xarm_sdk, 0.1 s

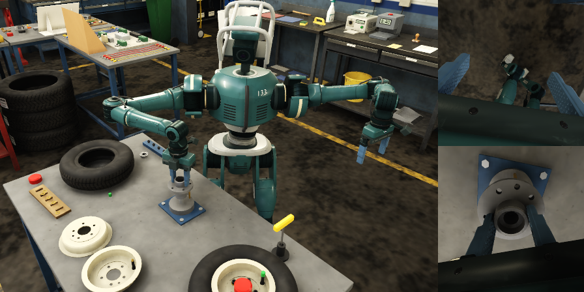R 372 -254 135, -1 0 -100, 44 90 0, 44. L 373 428 245, 0 0 -100, 52 -85 0, 110. Base. Camera 1402 -141 922, -85 2 -53, 2 100 1
right.set_servo_cartesian([372.3, -254.3, 135.1, -179.9, -0.3, 154.1])
right.set_gripper_position(336)
left.set_servo_cartesian([373.4, 428.1, 244.9, -179.9, -0.1, 31.5])
left.set_gripper_position(850)
base.move(0.0, 0.0, 0.0)

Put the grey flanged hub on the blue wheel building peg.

right.set_servo_cartesian([372.2, -254.3, 131.1, -179.9, -0.2, 154.1])
right.set_gripper_position(259)
left.set_servo_cartesian([373.2, 428.3, 244.9, -179.9, -0.1, 31.5])
base.move(-0.1, 0.2, 0.0)
